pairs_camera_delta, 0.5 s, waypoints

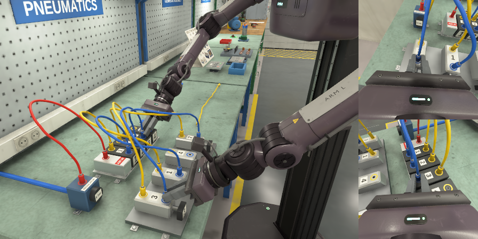R -125 44 921, -45 82 -35, -83 -24 51, 12. L -25 182 629, -80 46 39, 19 -42 89, 12. Base. Camera 510, 0 -90 -43

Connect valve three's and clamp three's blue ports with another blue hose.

R: position x=-1 y=-1 z=-2 rotation rx=-0.2 ry=-0.1 rz=+0.3 grip=+15 | L: position x=-1 y=-2 z=+0 rotation rx=+0.1 ry=-0.1 rz=+0.3 grip=+15 | base forward=+0 left=+0 turn_left=+0.0
